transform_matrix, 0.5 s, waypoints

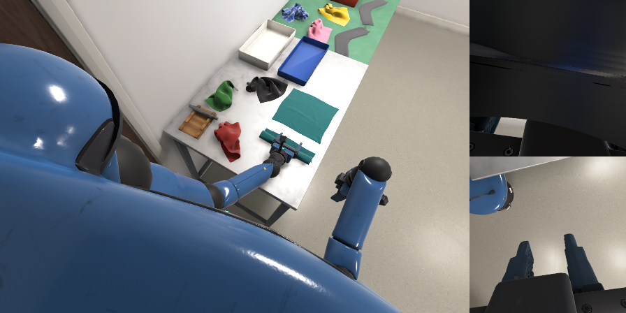R 468 -191 101, 0 0 -100, 100 -6 0, 40. L 636 56 26, 93 -6 -37, 6 100 0, 88. Base. Head 30 64. Camera 83 31 861, 38 22 -90, 50 -87 0
right matrix: 0.061 0.998 0.000 0.468 0.998 -0.061 0.003 -0.191 0.003 0.000 -1.000 0.101; gripper: 0.040
left matrix: -0.370 0.065 0.927 0.636 0.022 0.998 -0.061 0.056 -0.929 -0.002 -0.371 0.026; gripper: 0.088
base: 0.000 0.000 0.000
head: 0.524 1.114

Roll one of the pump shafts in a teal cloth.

right matrix: 0.061 0.998 -0.001 0.469 0.998 -0.061 0.003 -0.191 0.003 -0.001 -1.000 0.101; gripper: 0.039
left matrix: -0.372 0.056 0.926 0.659 0.022 0.998 -0.052 0.056 -0.928 0.001 -0.373 0.018
